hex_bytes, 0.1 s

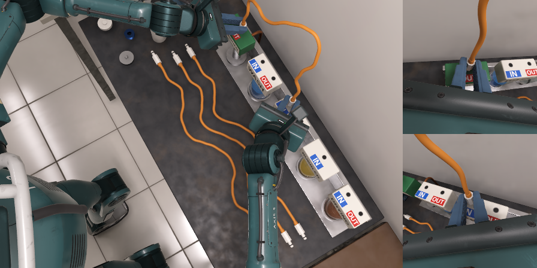R 197 948 290, 41 57 71, 87 0 -49, 13. L 87 947 482, 78 59 22, 25 4 -97, 13. Base. Camera 1140, 0 97 23, 100 0 0

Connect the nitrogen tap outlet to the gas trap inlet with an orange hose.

7D58008217F17D5810FF97D48048218017EC7F6FFE800800800
